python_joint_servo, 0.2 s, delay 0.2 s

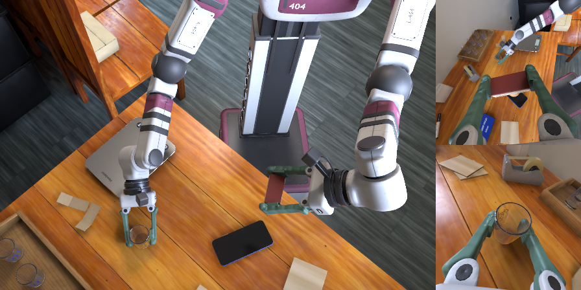R joints 10 30 62 71 -18 134, 533 -440 791, 88 4 -47, 5 -100 0, 42. L joints 70 -9 53 61 -97 119, 524 -139 1087, -23 -78 -58, -96 29 0, 63. Torso joints 812. Camera 810 -270 1841, -46 3 -89, 5 100 1
right.servo_j([0.181, 0.517, 1.079, 1.241, -0.322, 2.343])
right.gripper.move(0.042)
left.servo_j([1.226, -0.155, 0.921, 1.071, -1.691, 2.073])
left.gripper.move(0.063)
torso.move(0.812)

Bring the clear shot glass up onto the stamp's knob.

right.servo_j([0.175, 0.516, 1.091, 1.219, -0.324, 2.365])
right.gripper.move(0.032)
left.servo_j([1.225, -0.155, 0.923, 1.071, -1.692, 2.074])
left.gripper.move(0.054)
